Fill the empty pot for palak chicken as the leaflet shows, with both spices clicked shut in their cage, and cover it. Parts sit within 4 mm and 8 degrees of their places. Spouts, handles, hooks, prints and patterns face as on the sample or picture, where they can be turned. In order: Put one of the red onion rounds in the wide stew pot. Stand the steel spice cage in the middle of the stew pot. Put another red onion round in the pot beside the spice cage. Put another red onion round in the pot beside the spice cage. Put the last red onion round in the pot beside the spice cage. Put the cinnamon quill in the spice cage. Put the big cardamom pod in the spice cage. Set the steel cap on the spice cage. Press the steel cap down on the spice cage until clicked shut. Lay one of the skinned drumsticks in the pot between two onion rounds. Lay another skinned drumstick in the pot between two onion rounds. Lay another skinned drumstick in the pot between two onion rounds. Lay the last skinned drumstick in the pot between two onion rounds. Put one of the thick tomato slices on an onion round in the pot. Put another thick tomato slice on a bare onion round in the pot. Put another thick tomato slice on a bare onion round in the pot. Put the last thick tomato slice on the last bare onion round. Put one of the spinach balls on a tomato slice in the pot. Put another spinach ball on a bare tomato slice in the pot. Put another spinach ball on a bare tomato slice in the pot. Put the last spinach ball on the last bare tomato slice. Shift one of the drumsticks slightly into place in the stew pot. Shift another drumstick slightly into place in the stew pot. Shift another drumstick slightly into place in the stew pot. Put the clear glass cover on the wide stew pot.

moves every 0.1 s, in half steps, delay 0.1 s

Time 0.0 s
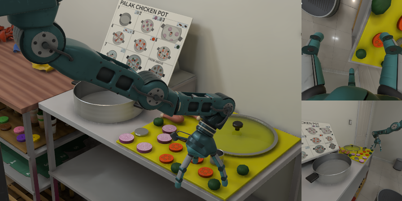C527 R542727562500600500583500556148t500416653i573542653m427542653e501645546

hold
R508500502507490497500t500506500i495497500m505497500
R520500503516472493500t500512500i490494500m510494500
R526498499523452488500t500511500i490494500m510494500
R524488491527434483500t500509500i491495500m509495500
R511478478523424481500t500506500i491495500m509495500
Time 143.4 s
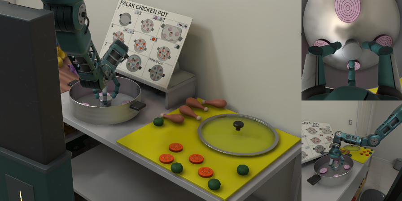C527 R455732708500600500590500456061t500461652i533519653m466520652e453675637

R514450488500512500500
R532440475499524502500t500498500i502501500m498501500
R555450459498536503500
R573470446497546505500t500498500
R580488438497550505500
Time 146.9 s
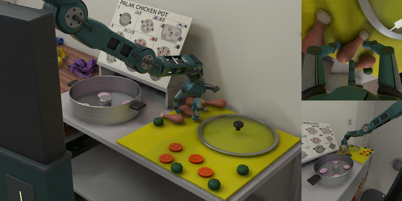C527 R543737685485599498448490415066t500459652i535520653m464521652e493656633

Rt500508500i493496500m507496500
Rt500511500i489494500m510494500
Rt500511500i489494500m510494500
Rt500501499i498499499m502499499
Rt500504498i497498498m506496497
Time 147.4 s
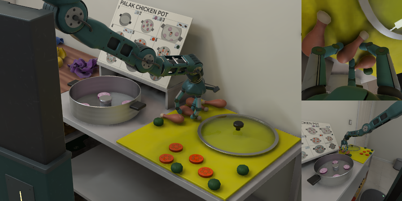C527 R543737685485599498448490415049t500466653i526515653m471517653e494655633

Rt500509496i493496496m511493495
Rt500510497i492495497m511493496
Rt500512496i493495497m512492496
Rt500512497i496497499m511492497
Ri497498499m510492496
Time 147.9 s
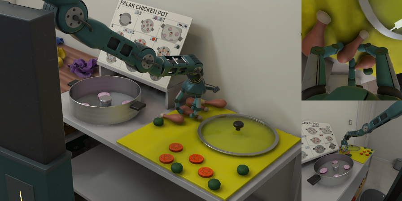C527 R543737685485599498448490415043t500466652i522512650m473515651e494656633

Rm510492496
Rt500511497i498498499m509491496
Ri498497499m509491496
Ri498497499m509491496
R500496500i498497499m509490496
R500482500i498497499m508490496
R497466498500498500500i499497499m508489496
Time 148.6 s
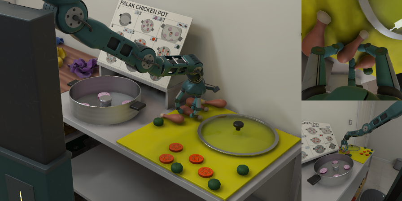C527 R543736685485599498448490415043t500467652i522512650m473515651e494656633

R485448493500488500500t500512496i499497500m508489496
R472436485500478500500i499497500m508489496
R449438476501472498500i500497500m508489496
R423448469499468497500i500497500m508488496
R404460472497464498500i500497500m508488496
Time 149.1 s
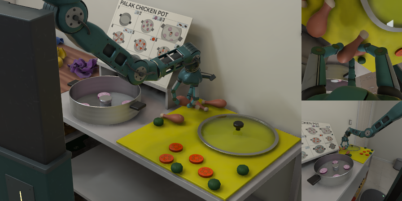C527 R537723682486599497460491409043t500467652i522513651m473515651e486667627

R398470480496464500500i500497500m508488496
R395478492496460500500i500497500m508488496
R392484500497452501500i500497499m508488496
R391488506498450503500i500497499m508488496
R392492509498448503500i501496499m508488496
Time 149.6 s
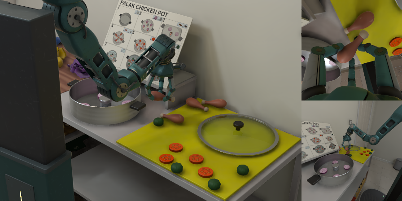C527 R509714677492599490496490401043t500467652i522513651m473515651e470678621

R393496515498448503500i501496500m508488496
R393498519497448505500i501496500m508488496
R391498521497448505500i501496500m508488496
R393498522497446505500i501496500m508488496
R393500522496446507500i501496500m508488496
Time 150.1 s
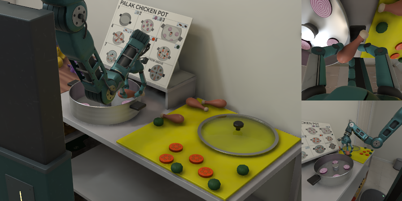C527 R480713681496599485544488411043t500467652i522513651m474515651e459681623

R395500523496446507500i501496500m508489496
R398500522496448507500i501496499m508489496
R398500522497450510500i501496499m508489496
R415500516498462508500i501496499m508489496
R442500511499474506500i501496500m508489496
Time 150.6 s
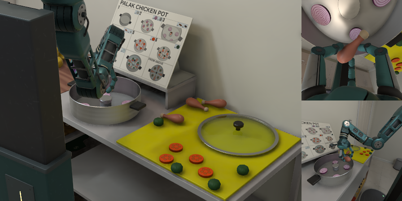C527 R451713687500598480582489444043t500467652i522513651m473515651e450680630

R468498506500486504500i501496500m508489496
Ri501496500m508489496
R500500500i501495500m508489496
Ri501495500m508489496
Ri501495499m508489496
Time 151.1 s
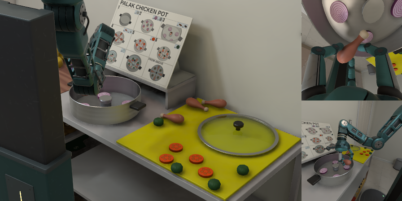C527 R443713688500598479589491455043t500467652i522513651m473515651e447679632

Ri501495499m508489496
Ri502495499m508489496
Ri502496500m508489496
Ri502496500m508489496
R500516500i501495500m508489496
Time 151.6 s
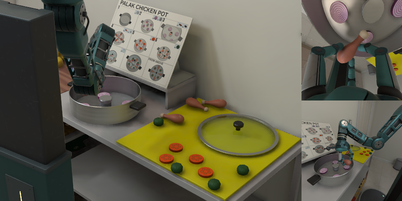C527 R443713688499598479589491455043t500467652i522513651m473515651e447679632

R500538500i501495500m508489496
R500562500501500498500i501495500m508489496
R502576501i501495500m508489496
R500574500i501495499m508489496
R500562500i501495499m508489496
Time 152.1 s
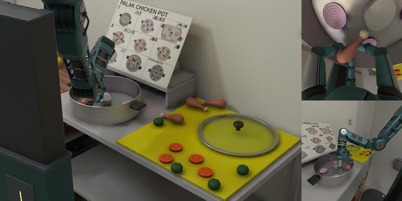C527 R443728689500598479589490455043t500467652i522513651m473515651e447680629

R500544500i502495499m508489496
R500530500t499510497i501497500m508492497
R500514500t500505499i501498500m503495499
R501504498t500499500m499500500
Ri501500500
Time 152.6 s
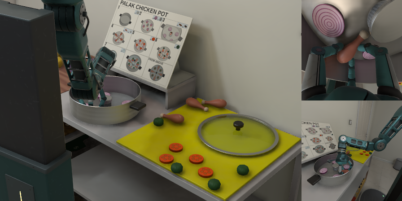C527 R443737689500598479589490455044t500466652i522513651m473516652e446681628

Rt500499500i502501500m499501500
Rt500499500i503502500m498501500
Rt500497500i504502500m497502500
Rt500495500i508505501m495503500
Rt500496500i508504501
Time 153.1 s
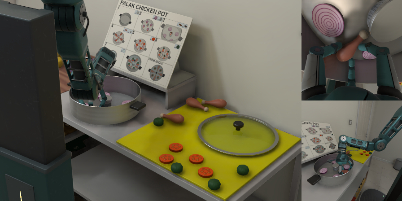C527 R443737689500598480589490455052t500462653i526515651m470518652e446681628

Rt500499500
Rt500502500i503502501
Rt500502500
hold
hold
R500484500
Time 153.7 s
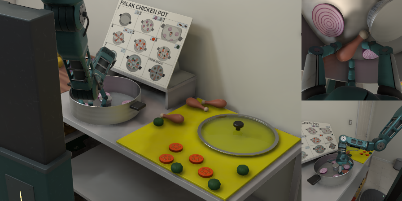C527 R443737689500598480589490455061t500461653i533519653m466520652e446681628

R503466499
R520446498504506498500
R540430496507512497500t500497500i503501500m498501501
R564432492507520497500
R581440490508526495500m498501500
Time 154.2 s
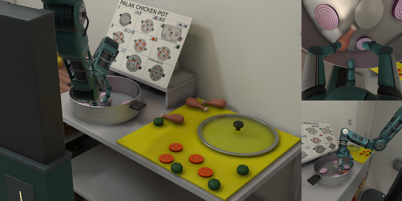C527 R449724688500599483586491449063t500460653i534520653m465520653e448681627

R591446490509528496500
R592450491509530496500
R592452491509530496500
R592452491511528497500
R592452491511528497500
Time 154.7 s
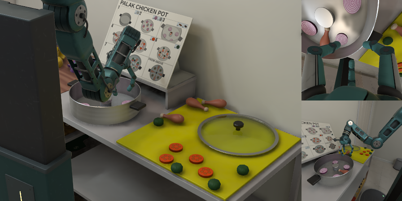C527 R474709686500600493568495427066t500458653i536521653m464521652e457681625

R592452491511528497500
R594454492513528498500
R594454496512526500500
R595456502512524500500
R595460506513522501500
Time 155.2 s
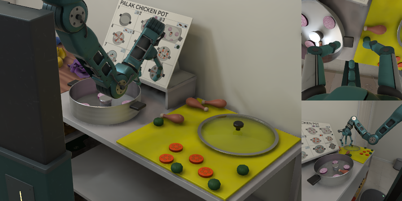C527 R500696684500600504547504412066t500458653i536521653m464521652e470677625

R596462512513520501500
R596464519513520501500
R597470526513518501500
R595474532513514501500
R593478540513512501500
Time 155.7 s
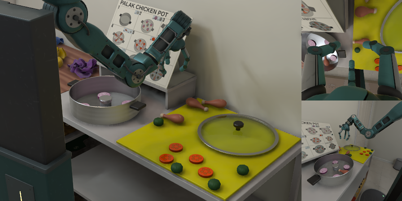C527 R527687689499599517530516406066t500458653i536521653m464521652e485667627

R589482547512510500500
R587488553512508500500
R580492558510506499500
R559496545507504500500
R539498533505502499500
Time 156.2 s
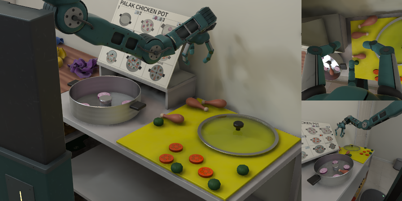C527 R550683703499597526522526406066t500458653i536521653m464521652e500647633

R517500518
hold
hold
hold
hold
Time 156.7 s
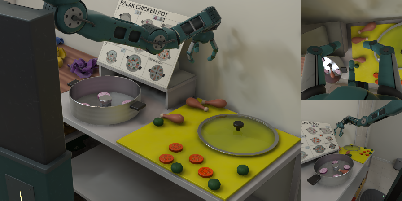C527 R553683706500596528521527406066t500458653i536521653m464521652e504640636

R502508501e500506500
R500518500e500518500
R500528500e500530500
R500540500e500540500
R500550500e500544500
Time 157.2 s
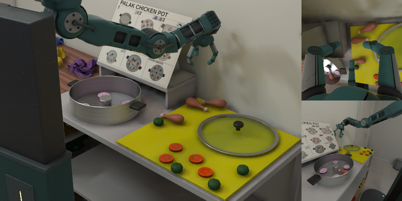C527 R553688706500596528521527406066t500458653i536521653m464521652e504643636

R500552500e498544499
R500546500e500542500
R500540500e500542500
R500542500e500542500
R500540500e500542500
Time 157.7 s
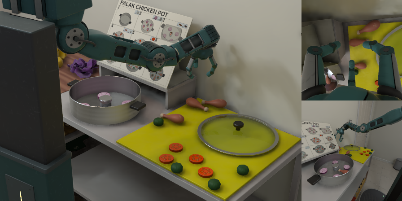C527 R554701706500596528521527406066t500458653i536521653m464521652e503655636

R500542500e500542500
R500540500e500542500
R500542500e500542500
R500542500e500542500
R500542500e500542500
